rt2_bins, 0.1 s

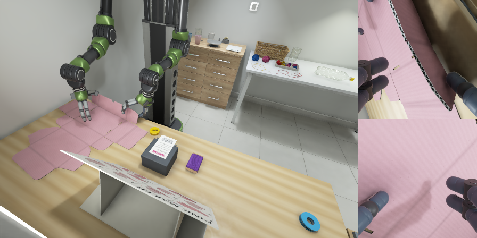R 584 -72 37, 29 32 -90, 60 68 43, 66, tips 0 -42 146, 12 41 146, -12 41 146. L 481 129 56, 49 -53 -69, -47 51 -72, 66, tips 0 42 145, 12 -41 146, -12 -41 146. Base. Camera 1028 608 619, -72 -26 -64, -39 92 7

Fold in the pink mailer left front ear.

0 128 128 128 128 128 128 79 128 128 128 128 128 128 128 128 128 137 123 130 131 131 125 139 128 124 128 128 131 128 128 131 128 128 128 128
